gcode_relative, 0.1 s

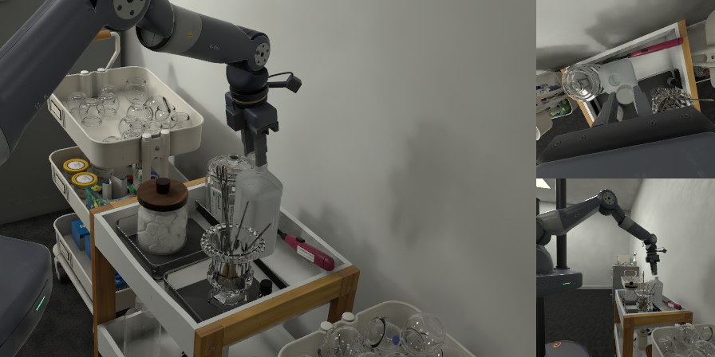R 376 568 827, 14 13 -98, 71 -70 0, 30. Camera 596 -644 1515, -13 85 -51, 97 21 10

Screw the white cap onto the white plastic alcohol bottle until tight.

G91 G1 X-2.2 Y1.0 Z-0.4 A0.0 B0.0 C0.0 S0.0
